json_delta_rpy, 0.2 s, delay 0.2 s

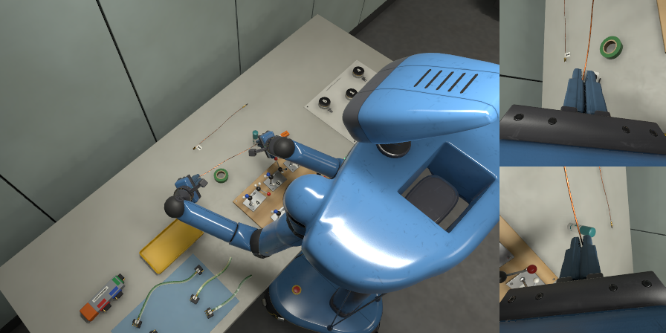R 509 -22 175, 66 -13 -74, 73 -14 67, 5. L 562 270 180, 43 -66 -61, -73 14 -67, 7. Base. Camera -129 593 1608, 36 -31 -88, -69 -72 -3

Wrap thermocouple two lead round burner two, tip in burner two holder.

{"right": {"grip": 0.00}, "left": {"grip": 0.00}, "base": {"forward": -13.5, "left": -27.6, "turn_left": -5.5}}
